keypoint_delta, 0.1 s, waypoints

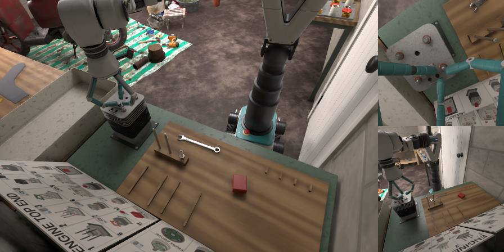R -256 485 483, 0 100 0, 2 0 -100, 18, tips 0 -15 167, 14 8 168, -13 8 168. Base. Camera 662, -6 78 62, 100 7 0

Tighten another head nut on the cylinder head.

R503524493496499494505499504t500501500i500500501m500500500 B500500500
